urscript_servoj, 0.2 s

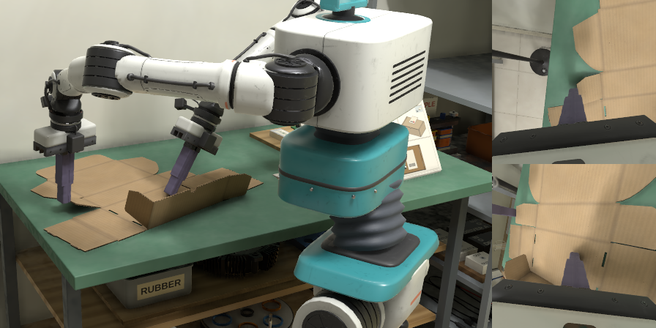R joints 95 31 -125 99 93 -26 74, 486 -39 17, 18 48 -86, -13 -85 -51, 0. L joints 92 20 -115 58 102 -66 26, 615 182 41, 9 -1 -100, -17 -98 -1, 0. Torso joints 386. Base. Camera -509 1312 707, 48 -81 -35, -85 -52 4
servoj([1.6545, 0.5391, -2.1871, 1.7219, 1.6288, -0.4566, 1.2885]) # right
rq_move(255) # right
servoj([1.6029, 0.3511, -2.0013, 1.0114, 1.7789, -1.1545, 0.4542]) # left
rq_move(255) # left
set_torso([0.386])
set_base([0.000, 0.000, 0.0000])

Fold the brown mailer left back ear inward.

servoj([1.6331, 0.5328, -2.1844, 1.7070, 1.6304, -0.4599, 1.2772]) # right
servoj([1.6287, 0.3246, -2.0142, 1.0172, 1.8196, -1.1602, 0.4655]) # left
set_base([0.000, 0.000, -0.0001])
